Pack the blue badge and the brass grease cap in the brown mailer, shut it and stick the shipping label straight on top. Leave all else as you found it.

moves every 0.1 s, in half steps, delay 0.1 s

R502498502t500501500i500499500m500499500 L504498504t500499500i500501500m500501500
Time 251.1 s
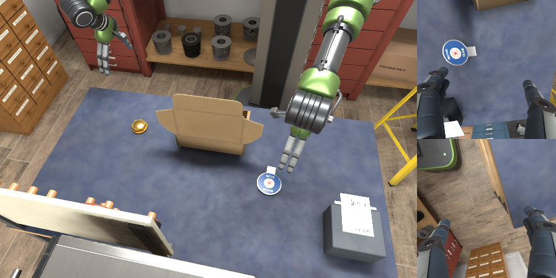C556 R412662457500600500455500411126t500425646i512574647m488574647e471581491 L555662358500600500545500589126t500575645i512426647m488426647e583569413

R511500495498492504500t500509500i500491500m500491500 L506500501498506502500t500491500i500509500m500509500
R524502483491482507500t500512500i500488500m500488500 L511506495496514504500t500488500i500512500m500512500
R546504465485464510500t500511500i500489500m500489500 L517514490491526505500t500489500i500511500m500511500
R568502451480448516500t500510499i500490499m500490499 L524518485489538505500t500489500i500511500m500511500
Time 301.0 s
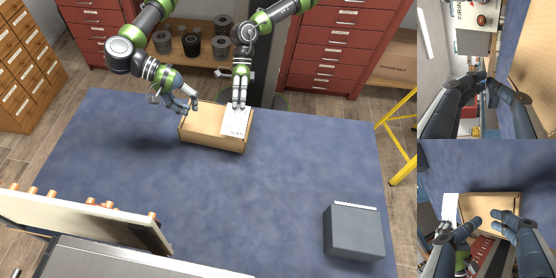C556 R482652386548587487416549523014t500484645i512515646m488515646e474596476 L514654392488510401502600509000t500507645i512493646m488493646e592607484

L441492560
L466494536
R502500502500502500500
hold
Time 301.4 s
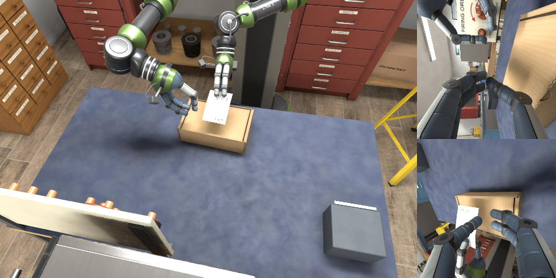C556 R482652386548587487416550523014t500484645i512515646m488515646e474596476 L504653401488509401502600509000t500507645i512493646m488493646e589607484

L502500502
hold
hold
hold
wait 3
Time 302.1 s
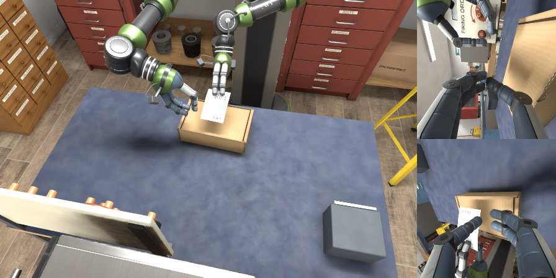C556 R482652386548587487416550523014t500484645i512515646m488515646e474597476 L504653402487509401502600509000t500507645i512493646m488493646e588607484

R518506502 L504512498512500497500
R536516502 L502526496525500493500
R554526502 L501532494535500490500
R562530501 L501530494542500489500
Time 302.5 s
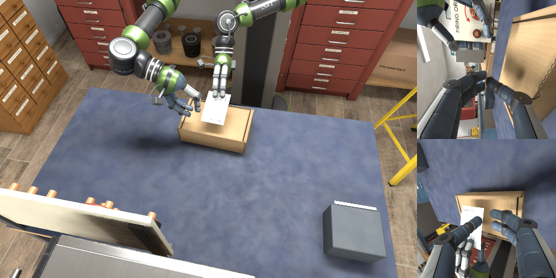C556 R485654387548587487416550523014t500484645i512515646m488515646e475597477 L504656401488517402505598517000t500507645i512493646m488493646e588607483

R566532502 L498526496544500489500
R566534504 L498522496546500489500
R556534504498500498500 L498520496546500489500
R542536503 L500518496546500489500
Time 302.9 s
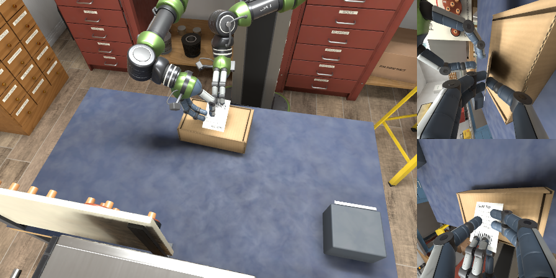C556 R495660387548587487416549523014t500484645i512515646m488515646e479598478 L504662400490542410511591541000t500507645i512493646m488493646e585606481

R526536501 L498516496546500489500
R514534502 L498516496544500489500
R506534501 L498510498531500491500
R504532502 L500504498
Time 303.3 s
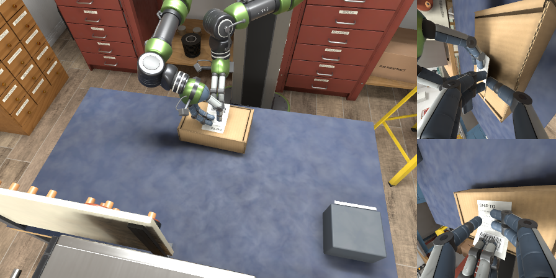C556 R499666387549586486417550523014t500484645i512515646m488515646e480598477 L503665400493564423516577562000t500507645i512493646m488493646e579605476

R504524504
Ri500502501m500504502 Lt500494498i500504499m500505499
Ri500504502m500507503 Lt500498499i500501499m500502499
Ri500506503m500509504 Lt500501500i500499500m500499500
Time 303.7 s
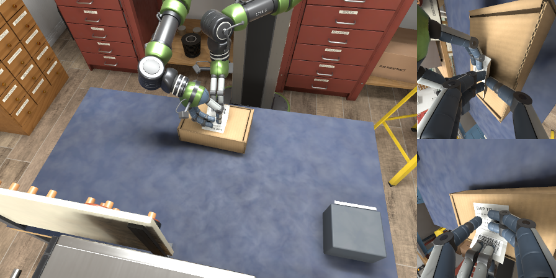C556 R499668386548586486417550523009t500484645i512510644m488509644e479597476 L503666400494567426518574565000t500507645i512494646m488493646e577604474

Ri500507503m500510504 Lt500502500i500498500m500498500
Ri500508504m500512505 Lt500503500i500496500m500496500
Ri500509504m500513505 Lt500503499i500495500m500495500
Ri500510504m500514505 Lt500506499i500493500m500494500
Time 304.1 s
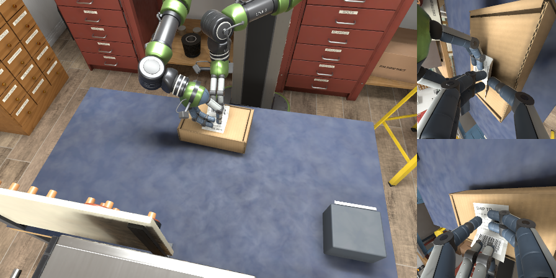C556 R499668386548586486417550523009t500484645i512510645m488510645e479597476 L503666399494567426518574565005t500512646i512490646m488490646e576604474

R506512505502500500500i500511504m500514505 Lt500506499
Ri500512504m500515505 Lm500497500
Ri500513505m500516505 Lt500502499
Rm500517505 L504498502m500499500
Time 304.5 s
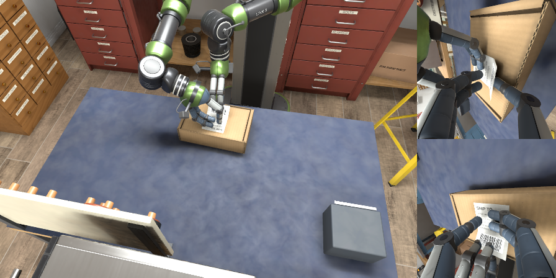C556 R499668386548587486417550523010t500484645i512511645m488510645e480597476 L503666399494567426517574565016t500519645i512485646m488485646e576604474

Ri500514505m500518505 L505498509
Ri500515505m500518505 L506498515t500498499
Rm500519505 L508498521t500497499
Ri500516505m500520505 L509496527
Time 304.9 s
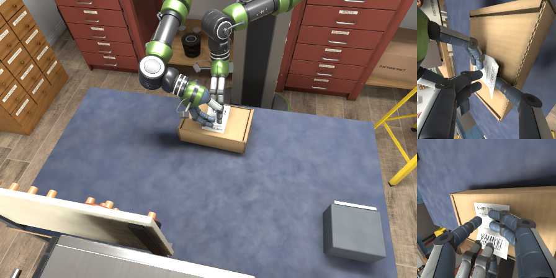C556 R499668386548587486417550523010t500484645i512512645m488511645e480597476 L504666400494567426517574565018t500520646i512485646m488485646e577604475

Ri500517506 L514490536t500496499
R503514506m500521506 L521482543t500502499i500494500m500494500
R506512519i500518506 L540472537t500512499i500485500m500486500
R510512535i500520505m500521505 L559460527t500517498i500483500m500483500
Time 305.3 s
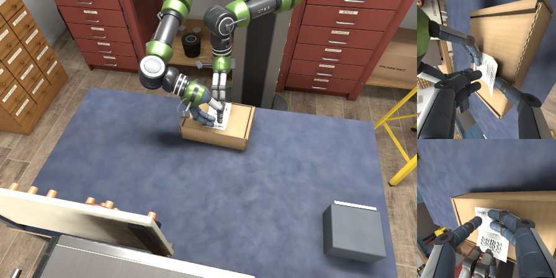C556 R500668387548586487417550523011t500484645i512511646m488513646e480598476 L505665404494567426517574565023t500522646i512482646m488482646e580605476

R514514550i500520505m500521505 L581450515t500515497
R518514556i500520505m500522505 L592442504t500510497
R517516558i500521505 L597442499t500504498
R514514556m500524505 L593444497t500499499
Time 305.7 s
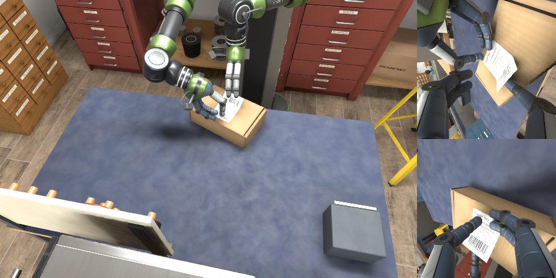C556 R503667395548586486417550524011t500484645i512514647m488511646e483602486 L519656406493567426517574565059t500543644i512467646m488467646e592607483

R511498546i500520504 L579454495t500495500
R507474531t500496500i500505499m500531505 L559462497t500493500
R497452526t500488500i500500496m500540502 L534478498t500493500
R485442526t500483500i500503496m500543498 Lt500494501
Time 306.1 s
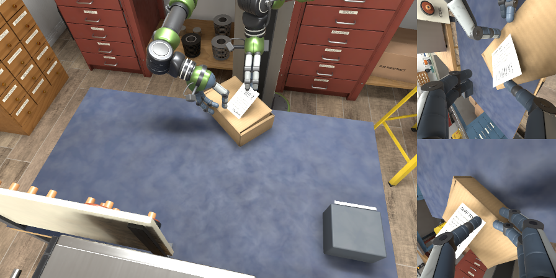C556 R504665400548587487417550524028t500482645i512530650m488524648e484604492 L530650405494567426517574566054t500538644i512467646m488467646e598607487

R466436532i500504498m500532495 Lt500495501
R450434537m500498498 L504498502
R441436542m500480500 Lt500498501
R441440540m500478501
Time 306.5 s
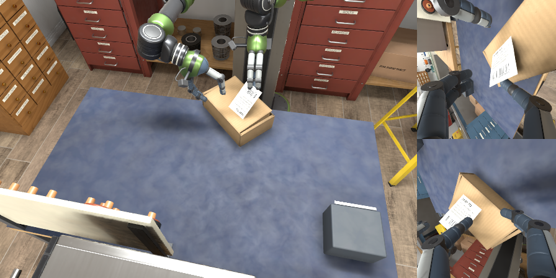C556 R498655406548587486417550524059t500466645i512533647m488552646e485605498 L531649405494567426517574565048t500533645i512467646m488467646e599607488

R450448535m500486500
R461460526500500500500 Lt500501500
R476474517
hold
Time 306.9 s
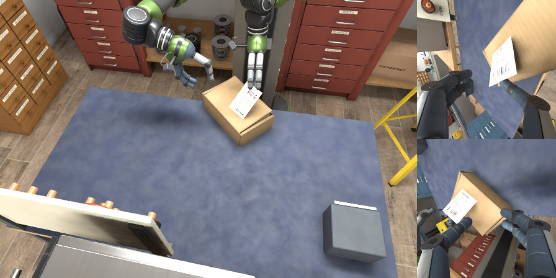C556 R489647411548586486417550524050t500466645i512533647m488534647e484606501 L531649405494567426517574565048t500532646i512467646m488467646e599607488

Rm500499500 Lt500501500
Lt500501500
Lt500501500
Lt500501500
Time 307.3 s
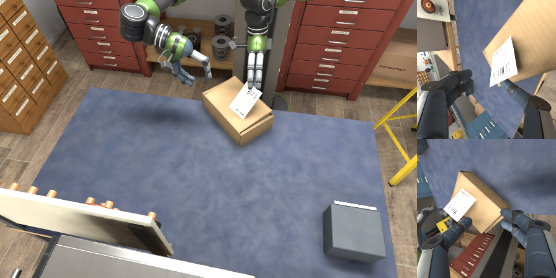C556 R488646411548586486417550524050t500466645i512533647m488533647e484606501 L531649405494567426517574565049t500534646i512467646m488467646e599607488

R504504502t500508500i500491499m500492500 L500500502500504500500t500498500i500501500m500502500
R509510505t500512500i500487499m500488500 L502502504500514500500t500490498i500507499m500507499
R517518508t500512500i500487500m500488500 L501504506500522500500t500481495i500513497m500514497
R525524511t500512500i500489500m500488500 L503506506500530502500t500473490i500521495m500521494
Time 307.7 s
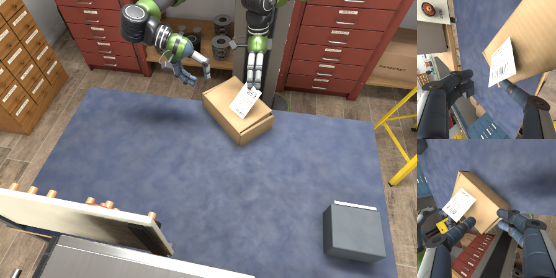C556 R489647412548586486417550524033t500474645i512524646m488525647e484606502 L531649405491567426520573565040t500528645i512471646m488471646e599607488

R529528511t500504499i500497499m500497499 L501504506500536502500t500482493i500514496m500514496
R529530511t500515494i500489496m500488496 L501504506500542502500t500512505i500495503m500495503
R529530511t500502500i500498500m500498500 L503504506498544502500t500517509i500492505m500492505
R529530513t500512496i500491497m500490497 L503506506498546502500t500518508i500493504
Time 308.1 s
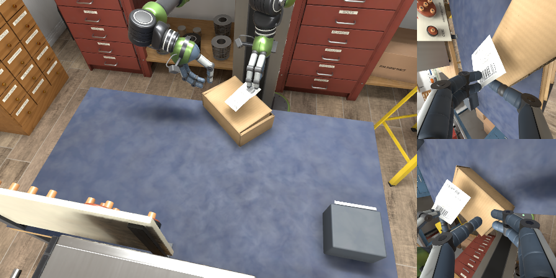C556 R494652413548587486417550523008t500488642i512513645m488514645e486606504 L531650406473567431535574558025t500521644i512479646m488479646e603607492

R529530513t500496503i500502502m500501502 L503506506498546504500t500502501i500499500m500499500
R529528513t500505499i500496499m500495499 L504506504500546504500t500489496i500506498m500506498
R527528511t500494503i500504502m500504502 L506506505500544502500t500480492i500512496m500512496
R527530511 L506506505500542502500t500473487i500519493m500519493
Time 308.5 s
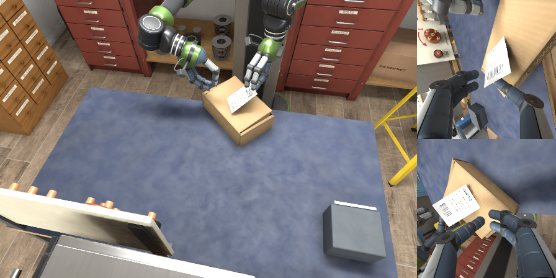C556 R498657415548587486417550524005t500489643i512512645m488511645e487607506 L531651407457566439546575548021t500519644i512480645m488481645e605606495

R527530511 L506504503498538502500t500482491
R523530511 L506504503498534502500t500489495i500510496m500510496
R519526510 L506506503498526500500t500497500i500506499m500508498
R513522508t500499500 L506508505t500495500i500508499m500509498
